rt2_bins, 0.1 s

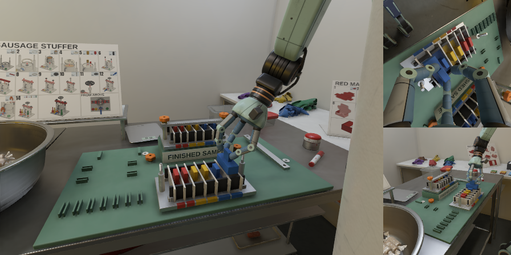R 334 -2 990, 7 53 -85, 91 31 27, 29, tips 0 -26 146, 15 8 144, -22 12 146. Base. Camera -62 267 1225, 86 -36 -35, -38 -92 2

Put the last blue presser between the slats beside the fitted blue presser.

0 128 127 127 128 128 128 230 128 128 128 128 128 128 128 128 128 128 128 128
